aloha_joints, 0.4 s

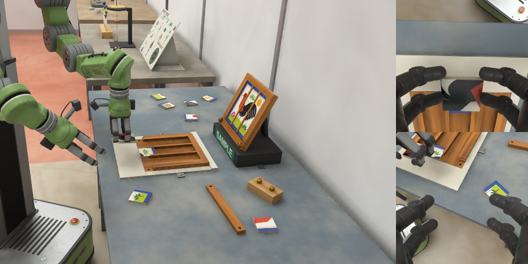R joints 43 -9 68 55 107 -146 70, 500 -345 945, 40 58 -71, 82 -57 0, 70, tips 18 -43 146, 18 43 145, -18 43 146, -18 -43 145. L joints -38 18 49 41 53 -138 31, 492 -125 875, -1 0 -100, -50 87 1, 37, tips 18 27 131, 18 -26 131, -18 -31 132, -18 31 132. Torso joints 674. Base. Camera 994 -1252 1510, -19 88 -44, 97 24 7
[-0.664, 0.311, 0.862, 0.709, 0.922, -2.413, 0.534, 0.29, 0.018, 0.027, 0.131, 0.018, -0.026, 0.131, -0.018, -0.031, 0.132, -0.018, 0.031, 0.132, 0.743, -0.159, 1.182, 0.953, 1.869, -2.543, 1.224, 0.55, 0.018, -0.043, 0.146, 0.018, 0.043, 0.145, -0.018, 0.043, 0.146, -0.018, -0.043, 0.145, 0.674, 0.000, 0.000, 0.000]

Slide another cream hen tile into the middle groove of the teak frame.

[-0.657, 0.323, 0.744, 0.738, 0.828, -2.277, 0.433, 0.29, 0.018, 0.027, 0.131, 0.018, -0.026, 0.131, -0.018, 0.001, 0.114, -0.018, -0.001, 0.114, 0.743, -0.158, 1.181, 0.953, 1.868, -2.542, 1.224, 0.55, 0.018, -0.043, 0.145, 0.018, 0.043, 0.145, -0.018, 0.042, 0.145, -0.018, -0.042, 0.145, 0.674, 0.000, 0.000, 0.000]
